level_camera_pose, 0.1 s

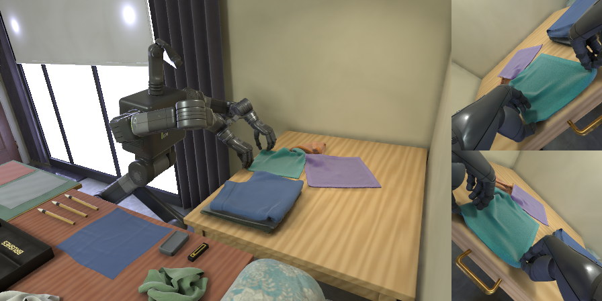R 47 606 1228, 7 100 -3, 93 -7 -36, 0, tips 17 47 123, 23 57 127, 4 52 125, -11 43 119, -28 49 109. L 146 597 1383, 7 100 -6, -79 9 61, 30, tips 15 -25 125, 21 -69 125, 4 -69 125, -13 -70 122, -27 -71 110. Base. Camera 1413, -3 40 92, 100 7 0
R512651557507600497593493464000t500500500i500500500m500500500r500500500l500500500 L536649596507600494421509561030t500500500i500500500m500500500r500500500l500500500 B500500500

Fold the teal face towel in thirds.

Rt505535477i496469485m501488493 L536652596507600494421509561030r500500499
